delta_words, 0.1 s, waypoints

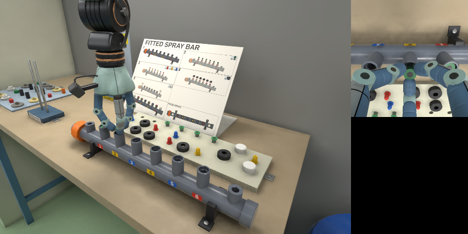R -138 247 461, 0 100 -1, -41 0 91, 14, tips 0 -14 147, 13 8 146, -13 8 147. Base. Camera 353, 0 43 90, 100 -1 0

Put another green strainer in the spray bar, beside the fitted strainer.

R down 1 tipaway 0 close 14t500503499i498499499m503499499 B500500500
